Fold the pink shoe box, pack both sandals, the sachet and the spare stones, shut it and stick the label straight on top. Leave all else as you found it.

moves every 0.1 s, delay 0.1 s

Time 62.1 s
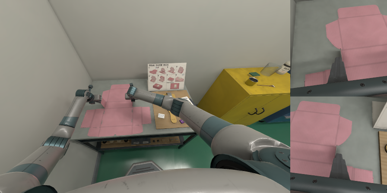C550 R470691395489590541599510507000e552618326 L398690390506590543599490507000e394632275 E492550

R466521496499500513500 L537522501501500487500
R470527497499500511500 L532528501501500489500
R476532498500500508500 L525532501
R483533498 L519533500
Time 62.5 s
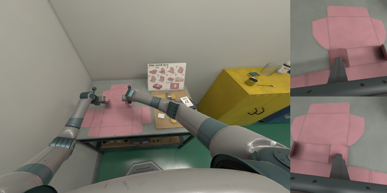C550 R460696394478589541597522506000e547620323 L408696391517588543597478507000e398635276 E492550

R491524498 L511524499500500499500
hold
R500502498 L502502499
R502497498 L501497499
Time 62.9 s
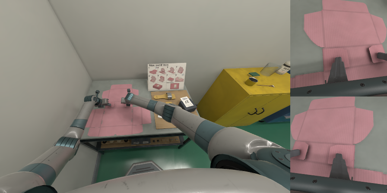C550 R456704395474587541596526506000e541623321 L413704392520588544597475507000e402636277 E492550

R507483498499500499500 L496483498500500501500
R512467497499500497500 L491467496500500503500
R517453490500500495500e525489515 L486452487500500506500
R519449477500500492500 L486448475499500508500
